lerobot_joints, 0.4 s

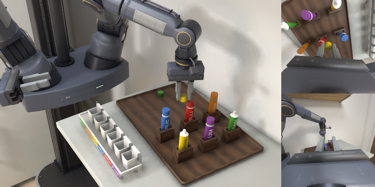R joints 1 28 -44 118 83 107 27, 418 -213 317, 42 90 15, 91 -42 0, 26. L joints -46 67 -81 84 48 74 118, 532 196 170, -1 1 -100, -50 -86 0, 25. Torso joints 579. Base. Camera 1215 -418 782, -70 45 -55, 55 83 -2
{"right_j1.pos": 1.3, "right_j2.pos": 28.0, "right_j3.pos": -43.7, "right_j4.pos": 117.9, "right_j5.pos": 83.5, "right_j6.pos": 107.3, "right_j7.pos": 27.5, "right_grip.pos": 23, "left_j1.pos": -45.8, "left_j2.pos": 66.8, "left_j3.pos": -81.5, "left_j4.pos": 83.5, "left_j5.pos": 48.2, "left_j6.pos": 73.8, "left_j7.pos": 118.2, "left_grip.pos": 23, "t1.pos": 579.3, "forward.pos": 0.0, "left.pos": 0.0, "turn_left.pos": 0.0}

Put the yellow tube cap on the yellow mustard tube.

{"right_j1.pos": 1.3, "right_j2.pos": 28.0, "right_j3.pos": -43.7, "right_j4.pos": 117.9, "right_j5.pos": 83.4, "right_j6.pos": 107.3, "right_j7.pos": 27.4, "right_grip.pos": 23, "left_j1.pos": -38.2, "left_j2.pos": 76.3, "left_j3.pos": -82.1, "left_j4.pos": 56.7, "left_j5.pos": 54.9, "left_j6.pos": 84.9, "left_j7.pos": 160.1, "left_grip.pos": 19, "t1.pos": 579.7, "forward.pos": 0.0, "left.pos": 0.1, "turn_left.pos": 0.0}
